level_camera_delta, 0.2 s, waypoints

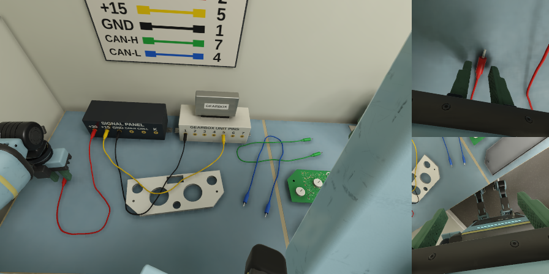R 272 223 159, 0 100 0, 93 0 -36, 110. L -417 636 316, 0 100 0, 99 0 13, 28. Base. Camera 662, 4 79 61, 100 -5 0

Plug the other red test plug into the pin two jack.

R500501500500500500500 L500516500500500500500 B500500500
